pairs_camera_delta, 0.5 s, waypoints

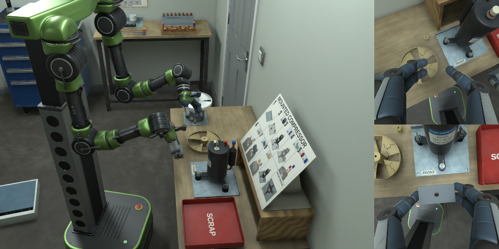R -39 117 1589, 37 73 57, 8 59 -81, 62, tips 0 -39 145, 12 39 147, -12 39 146. L 47 -33 1706, 45 82 34, -42 53 -73, 36, tips 0 27 145, 12 -26 146, -12 -26 147. Base. Camera 2017, 1 -81 -59

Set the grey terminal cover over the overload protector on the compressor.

R: position x=+138 y=-80 z=-75 rotation rx=+0.0 ry=+1.7 rz=+0.9 grip=-15 thumb thumb_x=+0 thumb_y=+9 thumb_z=-1 index index_x=+0 index_y=-7 index_z=+0 middle middle_x=+0 middle_y=-6 middle_z=-1 | L: position x=+1 y=+1 z=+1 rotation rx=+0.0 ry=-0.1 rz=+0.1 grip=+1 thumb thumb_x=+0 thumb_y=+0 thumb_z=+0 index index_x=+0 index_y=+0 index_z=+1 middle middle_x=+0 middle_y=+0 middle_z=+0 | base forward=+0 left=+0 turn_left=+0.0
